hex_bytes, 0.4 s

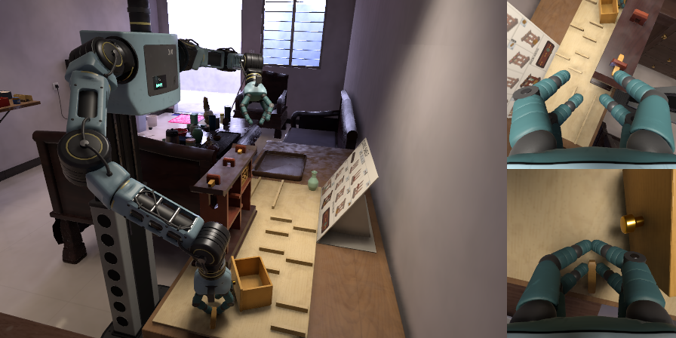R -77 599 573, -1 97 25, 100 0 4, 0, tips 19 -6 130, 19 6 130, -19 13 131, -19 -11 131. L 20 261 1077, 9 82 -56, -99 0 -17, 55, tips 19 36 131, 19 -35 131, -19 -20 131, -19 19 131. Base. Camera 628, 1 39 92, 100 -3 0

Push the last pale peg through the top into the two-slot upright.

80A7FC7CF800800800FFD8008008008008008008007FE7F2800800800800800800800800800817800800800800800800800800800800800800800800800
